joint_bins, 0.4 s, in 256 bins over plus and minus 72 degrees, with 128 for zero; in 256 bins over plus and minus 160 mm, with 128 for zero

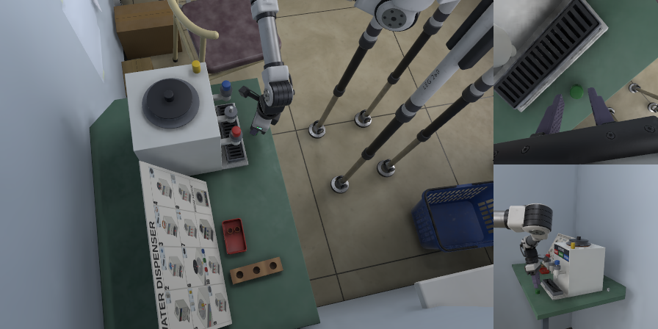R joints 44 95 -113 127 -111 75 -57, 629 72 54, 17 -13 -98, -58 -81 0, 40. Torso joints 674. Base. Camera 868 558 1121, -15 -32 -94, -95 30 5

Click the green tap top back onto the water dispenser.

127 127 126 127 126 127 128 93 128 128 128 128
